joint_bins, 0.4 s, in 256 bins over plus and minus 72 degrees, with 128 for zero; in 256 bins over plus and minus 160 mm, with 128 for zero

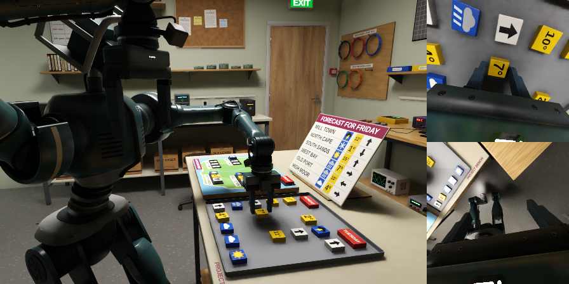R joints 152 45 -119 104 -46 99 -128, 358 -213 366, 0 0 -100, 0 -100 0, 110. L joints 91 48 -104 103 -93 76 -2, 455 218 29, 0 0 -100, 84 54 0, 45. Torso joints 396. Base. Camera 648 -583 433, -40 89 -22, 92 40 -2

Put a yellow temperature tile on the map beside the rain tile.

128 128 128 128 128 128 128 255 127 128 128 128 127 127 128 104 128 128 128 128
